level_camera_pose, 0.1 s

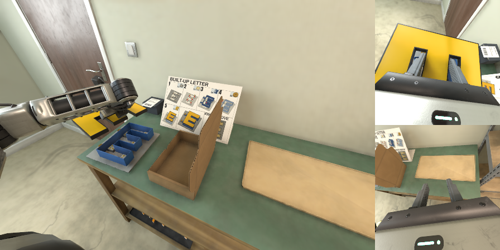R 449 91 -54, 11 64 76, 99 0 -15, 44. L -307 299 479, -60 65 47, 62 -1 79, 58. Base. Head 23 37. Camera 528, 0 60 80, 100 0 0
R612523237511564576599500485044 L423575370440565547562499579058 B500500500 E500500

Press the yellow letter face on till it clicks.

L424586374435565540552499585048 E499500
